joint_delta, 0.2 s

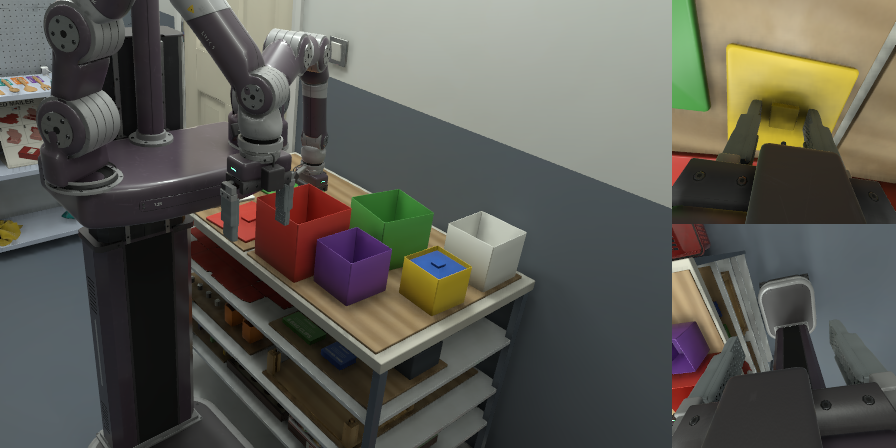R joints -30 11 14 113 0 42 30, 348 -19 1139, 0 0 -100, 0 -100 0, 94. L joints 121 67 21 80 0 13 -29, -146 534 808, 0 0 -100, 100 2 0, 47. Torso joints 830. Base. Camera 1075 -558 1619, -63 63 -46, 67 74 9

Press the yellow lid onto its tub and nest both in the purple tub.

R499500500500500500501500 L501499502502513495486460 B500500500
